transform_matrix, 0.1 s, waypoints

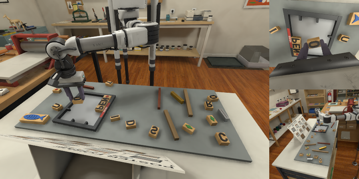R 769 -147 109, 1 0 -100, 26 -97 0, 41. Base. Camera 1160 204 469, -79 -16 -59, -17 98 -4
matrix: 0.966 0.259 0.007 0.769 0.259 -0.966 -0.002 -0.147 0.006 0.004 -1.000 0.109; gripper: 0.041
base: 0.000 0.000 0.000

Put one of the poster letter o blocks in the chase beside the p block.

matrix: 0.999 0.035 0.003 0.778 0.035 -0.999 0.004 -0.094 0.003 -0.004 -1.000 0.096; gripper: 0.033
base: 0.000 0.000 -0.001
